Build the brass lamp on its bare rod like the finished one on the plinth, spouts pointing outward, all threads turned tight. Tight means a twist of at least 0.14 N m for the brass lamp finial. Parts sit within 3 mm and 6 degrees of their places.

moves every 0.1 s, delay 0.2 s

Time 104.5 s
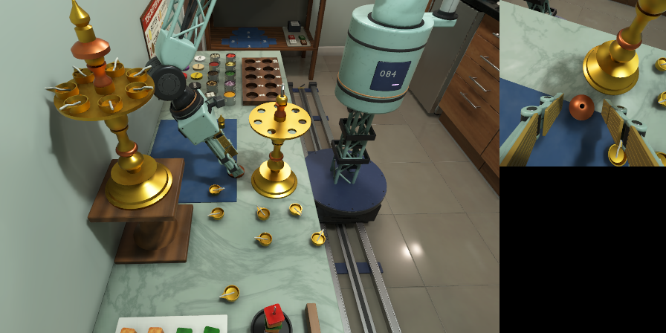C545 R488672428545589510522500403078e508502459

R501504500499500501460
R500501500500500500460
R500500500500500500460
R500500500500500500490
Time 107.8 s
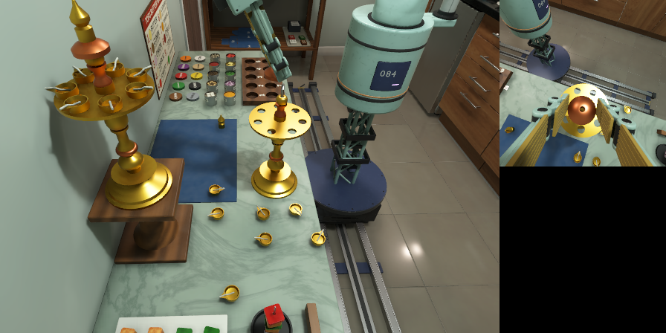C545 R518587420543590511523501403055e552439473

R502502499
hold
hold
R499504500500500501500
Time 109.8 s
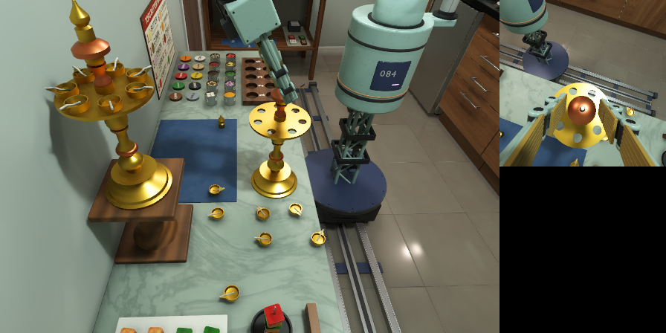C545 R520600419543590510523500403072e548444469

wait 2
R496495500500499500500
R494490500500498501500
R500486503500495501500
R509484508499491502500
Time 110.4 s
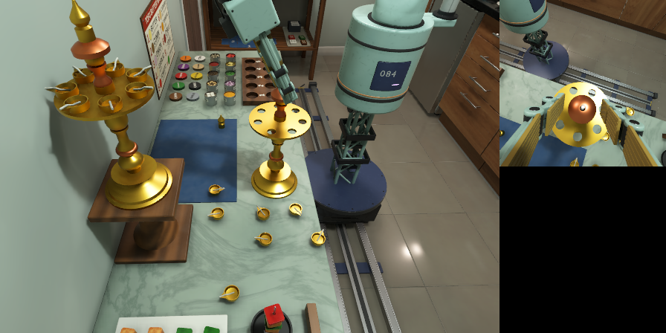C545 R519598419542590510524500403072e549443470

R515486516499487503500
R517489525499485504471
R509496531499485504500
R500503537499485504500
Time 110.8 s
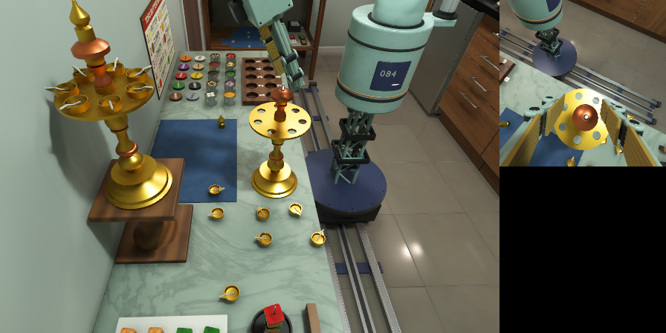C545 R523593424537592515538499408072e554438472

R488513541498485504500
R479522542498484505500
R473529539497484505500
R471535534497484506500
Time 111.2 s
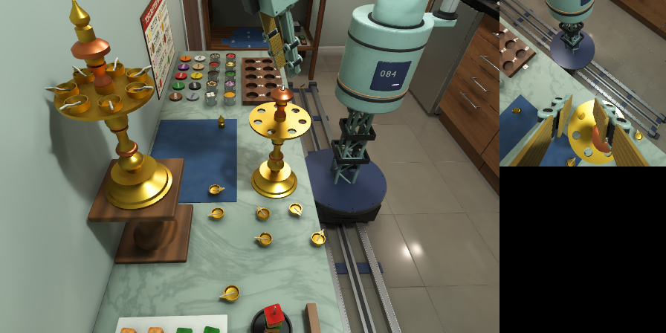C545 R522596441527594518558499419043e560431479

R470538531497484506500
R469538528496485506500
R468539527495485506500
R469538529495485506500
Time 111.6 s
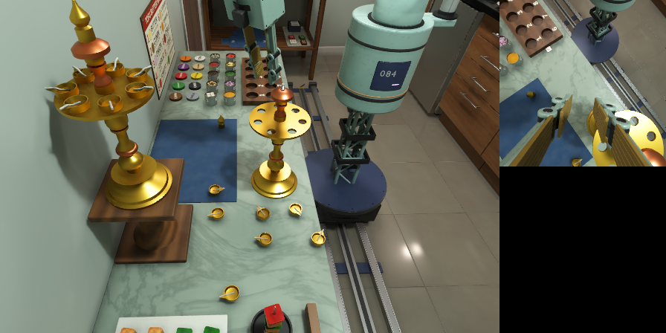C545 R508613457516597517577498437043e549435484

R469538529495486506500
R469538529495486506500
R469538529495486505500
R469539529495486505500
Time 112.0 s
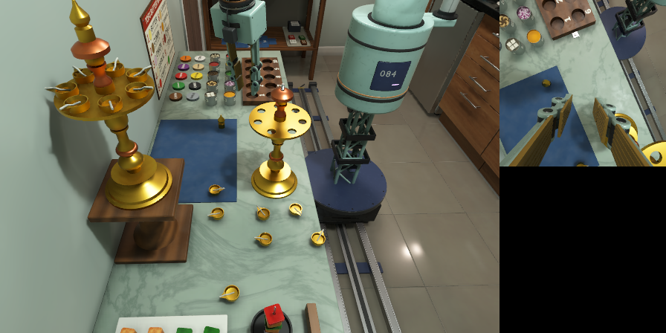C545 R496628468509599512588498453043e540440487

R469539528495486504500
R470539528495486503500
R471537526495487503500
R475535523496488503500
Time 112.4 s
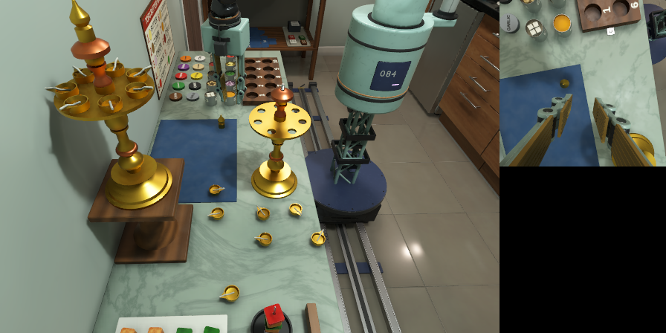C545 R482647481503600504597498475043e520453496

R483528516498492503500
R490521509499496503500
R496510504
R499503502500500501500
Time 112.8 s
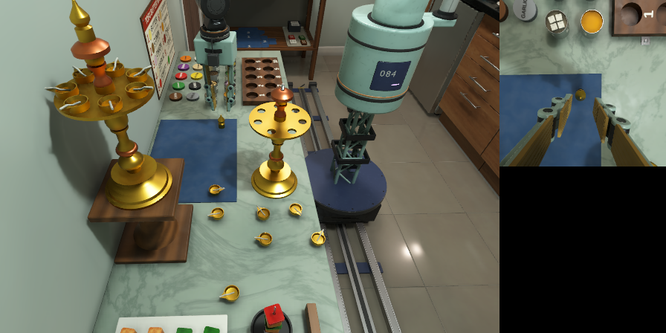C545 R474659489501600500599499488043e510463502

R500500500
hold
hold
hold
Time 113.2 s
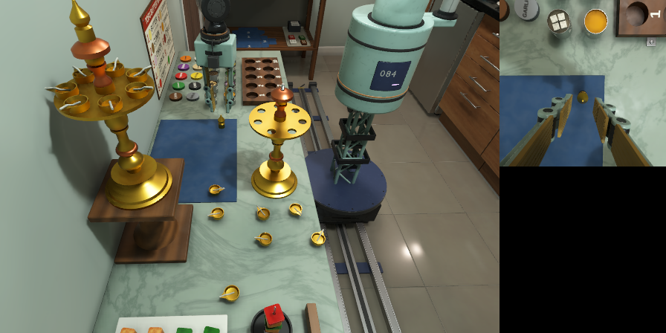C545 R474660489500600500599500488043e510463502

R500507500
R500515500
R499525500
R500529500
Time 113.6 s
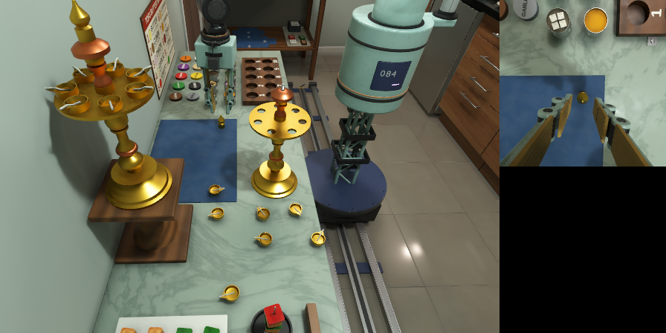C545 R474663489500600500599500488043e508466501

R500525500
R500516500500500501460
R501508501500500501460
R500504500500500501460
